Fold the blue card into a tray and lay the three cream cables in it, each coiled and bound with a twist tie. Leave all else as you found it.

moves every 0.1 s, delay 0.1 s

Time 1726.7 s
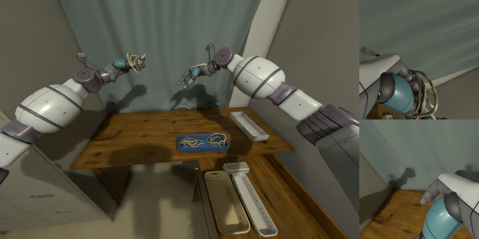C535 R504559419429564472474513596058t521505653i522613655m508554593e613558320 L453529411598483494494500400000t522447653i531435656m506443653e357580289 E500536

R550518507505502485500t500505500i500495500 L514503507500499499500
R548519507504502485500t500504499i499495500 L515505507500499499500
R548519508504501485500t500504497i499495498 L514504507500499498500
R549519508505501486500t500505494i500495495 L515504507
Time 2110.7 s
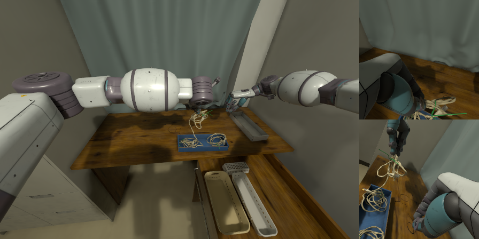C535 R580601420467594506410466527000t521548653i525565655m508554585e631533307 L522588393538587533569498427000t521452654i525434656m509444579e409537332 E500536

R472505500498507513500
R470503500497508515500
R470503499495509517500
R469500499494510518500e508526493
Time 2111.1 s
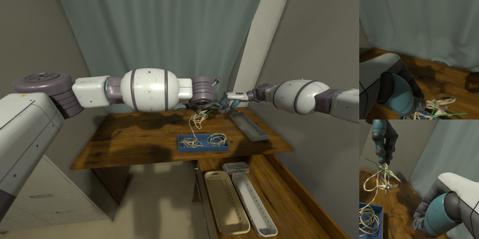C535 R567602420450586506421452538000t521548653i525565655m508554585e634539305 L522588393538587533569498427000t521452654i525434656m509444579e409537332 E500536

R470498499493511520500e509529491
R472495499492512521500e510529489
R476495498490513521500e511529488
R479492498489513522500e511529486
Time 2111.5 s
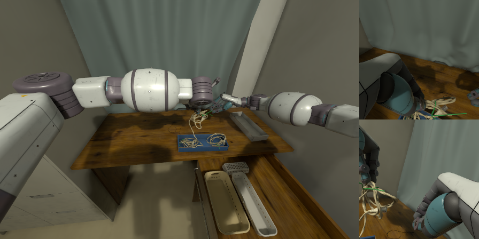C535 R554600420429570507444438555000t521548653i525565655m508554585e637550302 L522588393538587533569498427000t521452654i525434656m509444579e409537332 E500536

R483490498488514522500e511529484
R487491497486514522500e511529482
R492490497484514522500e512528481
R496491496483513522500e512528480
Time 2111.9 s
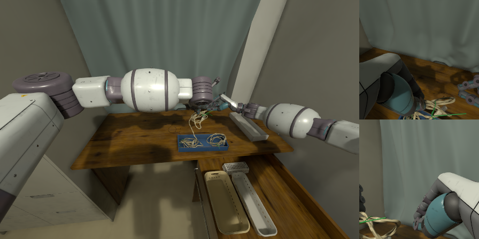C535 R547595420413548511476439575000t521548653i525565655m508554585e641561296 L522588394538586533568498427000t521452654i525434656m509444579e409537332 E500536

R500492495482513522500e511527478
R503492494481512521500e511525476
R506494491480511520500
R507498489480510519500
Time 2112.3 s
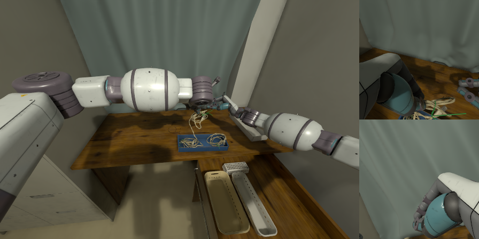C535 R547591418404523518507459591000t521548653i525565655m508554585e646571287 L522588394538586533568498427000t521452654i525434656m509444579e409536332 E500536

R508497489480509518500
R508498487480508516500
R507501484480506515500
R506501482480505514500
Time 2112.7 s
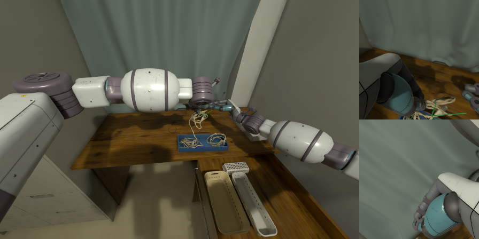C535 R550589414403507525524487596000t521548653i525565655m508554585e650578277 L522588393538586533568498427000t521452654i525434656m509444579e409537332 E500536

R505501482481504513500
R504502480482503512500
R502503479483502511500
R501503479484502509500
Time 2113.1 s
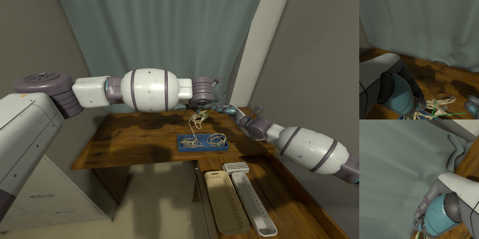C535 R552589405405495531529523593000t521548653i525565655m508554585e654583268 L522588393538586533568498427000t521452654i525434656m509444579e409537332 E500536

R500502479485501508500t501503499i501496499e507503483
R499502480486500507500t501509497i501491497e506500485
R498501481488499506500t501514496i502485495m500501498e506498487
R497500482490499504500m500500497e505498489
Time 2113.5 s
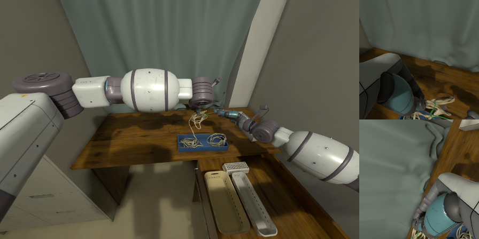C535 R552590397406491534527543586000t521549652i526564655m508554585e657585260 L522588393538587533568498427000t521452654i525434656m509444579e409537332 E500536

R497503484491499503500t502513496m501500496e504499490
R498500487492499503500m500500496e503499492
R499500490494499503500t502514496i502486495m500501497
R498502492496499502500m500501498
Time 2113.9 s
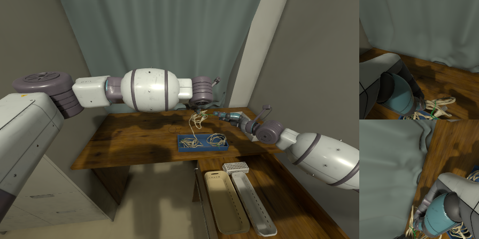C535 R551591391407490534523557579000t520549653i525564655m509555580e658585256 L522588394538586533569498427000t521452654i525434656m509444579e409536332 E500536

R499500496498500501500m500501499
R499500498499500500500t503516495i503485494
hold
hold
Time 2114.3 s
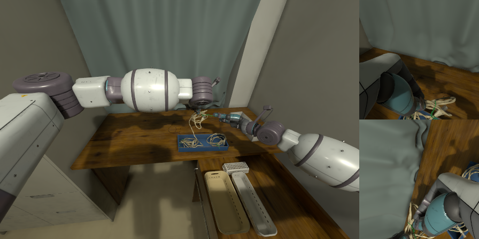C535 R551591389407490534522560577000t520550653i526563655m509556579e659585254 L522588394538587533569498427000t521452654i525434656m509444579e409537332 E500536

Ri502484494
Rt502515495
Rt502508497i501491497m500500502
Rt501495499i498510501m500499508
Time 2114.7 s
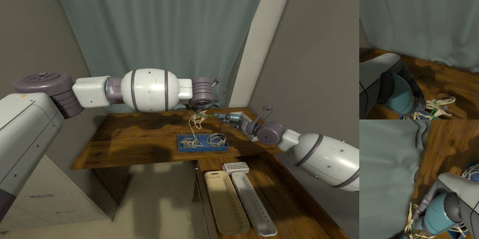C535 R551591389407490534522559577000t521550653i526563655m509556579e659584255 L522588394538587533569498427000t521452654i525434656m509444579e409537332 E500536

Rt501486500i498514500m500499509
Rt500485500i497520501m500500507
Ri497518500m500500507
Ri498508499
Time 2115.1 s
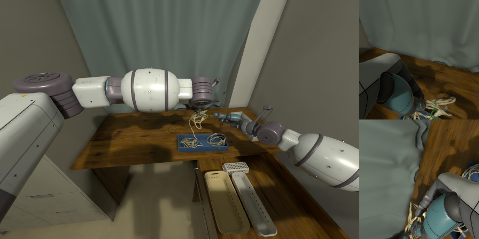C535 R551591389407490534522559577009t521537653i524578656m509555588e659584255 L522588394538587533569498427000t521452654i525434656m509444579e409537332 E500536

Rm500500503
Rm500500501
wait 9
Rt500497500i499504500
Rt500493500i499507500
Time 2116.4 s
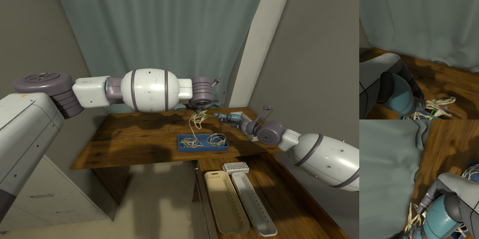C535 R551591389407490534522559577015t521533653i523582655m509555593e659584255 L522588394538587533569498427000t521452654i525434656m509444579e409537332 E500536

Rt501490500i499510500
Rt501489500i499511500
Rt500489500i499511500
Rt500489500i500511500
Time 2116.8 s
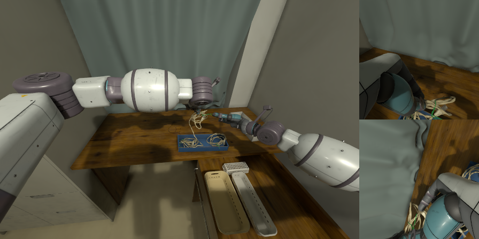C535 R551591389407490534522559577029t522524653i522592655m509555593e659584255 L522588394538587533569498427000t521452654i525434656m509444579e409537332 E500536

Rt500488500i500511500
Rt500488500i500511500
Rt500491500i500508500
Ri500505500
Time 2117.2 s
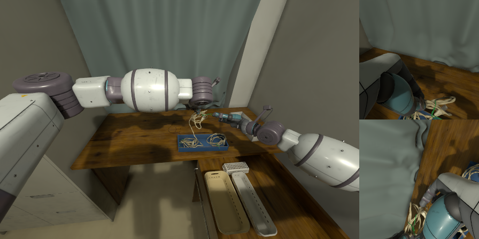C535 R551591389407490534522559577052t521509653i521607655m509555593e659584255 L522588394538587533569498427000t521452654i525434656m509444579e409537332 E500536

hold
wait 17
R498501500t500504500i500498500
R496501499t500507500i500495500
R495502498t500510500i500491500
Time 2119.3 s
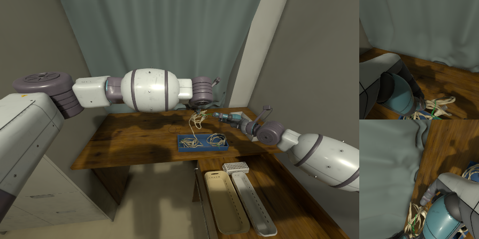C535 R551591389407490534522559577056t521506653i521610655m509555593e659585255 L522588394538587533569498427000t521452654i525434656m509444579e409537332 E500536

R495502498t500511500i500490500
R495502498t500511500i500489500
R495502498t500510500i500489500
R495502498t500509500i500489500
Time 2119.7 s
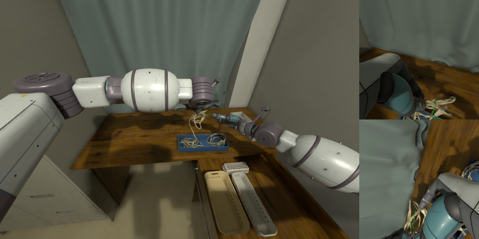C535 R548592388407490534522559577038t521518653i521599655m509555593e658587255 L522588394538587533569498427000t521452654i525434656m509444579e409537332 E500536

R494502499t500502500i500495500
R494502499t500502500i500496500
R495502499t500498500
R495502499t501503499i501494499
